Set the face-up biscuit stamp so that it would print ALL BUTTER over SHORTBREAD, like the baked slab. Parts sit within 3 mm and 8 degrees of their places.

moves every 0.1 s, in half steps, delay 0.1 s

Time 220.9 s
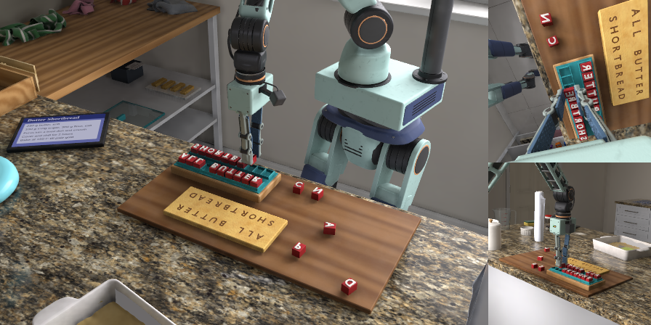C533 R499675522500600500450500413023e523550588

R500520500
R500516500
R500514500
hold
hold
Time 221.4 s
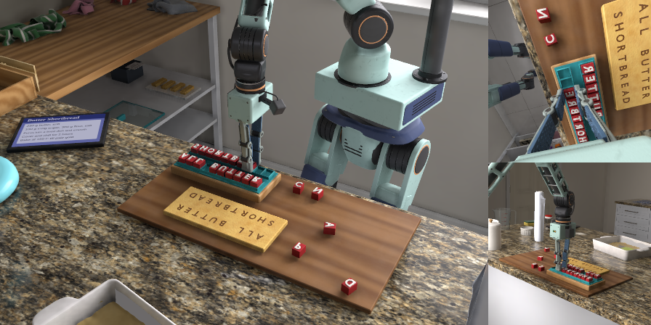C533 R499679522500600500450500413023e520552586

R500502500500500500511
hold
hold
hold
R500498500
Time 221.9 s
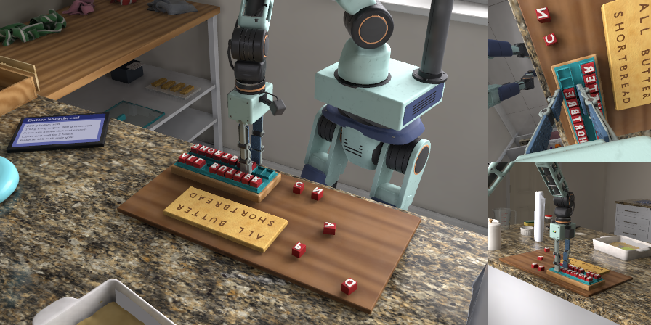C533 R499679522500600500450500413035e520552586

R500484500
R501470498
R508464491500508500500
R519468479500516500500
R534480458500528500500
